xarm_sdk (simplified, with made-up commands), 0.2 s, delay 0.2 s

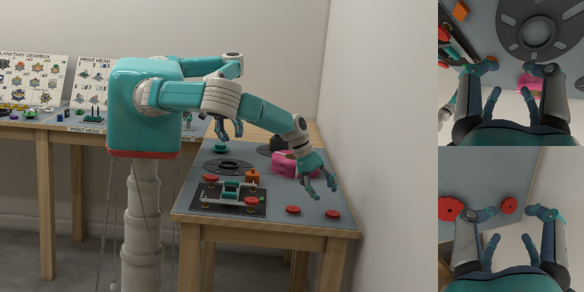R 540 -439 946, 49 -15 -86, 54 -72 44, 61, tips 0 -37 123, 38 0 123, 0 37 122, -37 0 123. L 318 -30 994, 32 -34 -89, -34 83 -44, 55, tips 0 34 123, 34 0 123, 0 -35 123, -35 0 123. Base. Camera 35 -1794 1471, 13 95 -28, 99 -12 6
right.set_servo_cartesian([540.5, -439.0, 946.0, 152.8, -15.8, 44.7])
right.set_gripper_position(413)
right.move_thumb(0.0, -37.3, 122.9)
right.move_index(37.8, 0.0, 122.9)
right.move_middle(0.0, 37.4, 122.4)
right.move_ring(-37.1, 0.0, 122.7)
left.set_servo_cartesian([318.4, -29.9, 993.9, -153.5, 8.3, -153.4])
left.set_gripper_position(372)
left.move_thumb(0.0, 34.0, 122.7)
left.move_index(34.4, 0.0, 123.1)
left.move_middle(0.0, -34.6, 123.0)
left.move_ring(-34.5, 0.0, 123.1)
base.move(0.0, 0.0, 0.0)

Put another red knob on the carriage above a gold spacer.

right.set_servo_cartesian([545.0, -436.1, 938.7, 152.8, -15.5, 46.2])
right.set_gripper_position(415)
right.move_thumb(0.0, -37.4, 122.9)
right.move_index(38.1, 0.0, 122.9)
right.move_middle(0.0, 38.0, 122.4)
right.move_ring(-37.3, 0.0, 122.7)
left.set_servo_cartesian([320.1, -28.2, 993.1, -153.5, 8.2, -152.9])
left.set_gripper_position(373)
left.move_thumb(0.0, 33.7, 122.6)
left.move_index(34.2, 0.0, 123.1)
left.move_middle(0.0, -33.9, 122.9)
left.move_ring(-34.7, 0.0, 123.0)
base.move(0.5, 0.1, -0.1)
